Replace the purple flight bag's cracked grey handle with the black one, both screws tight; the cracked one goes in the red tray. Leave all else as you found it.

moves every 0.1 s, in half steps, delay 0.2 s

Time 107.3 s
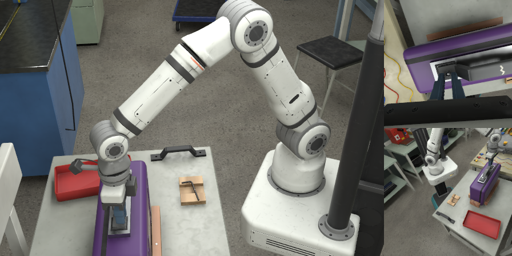C536 R457703444500600500504500600013e528599480

R496456518500538500500
R496466528500556500500
R492480536500574500500
R491490542500586500500
R493496543502590499500
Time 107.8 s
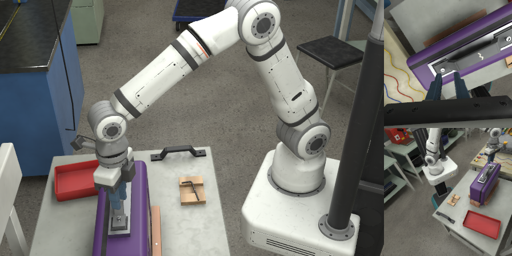C536 R455695451500600499549501587036e532596484

R494498545502590499500
R493498543500590500500
R491498542500586500500
R494504532500570500500
R495510524502552499500
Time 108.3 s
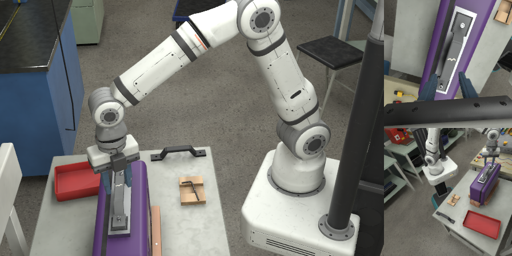C536 R454694461500600499594501534042e533595488

R498512514502530499500
R500512507500512500500
R501508502
R500502500500500500500
hold
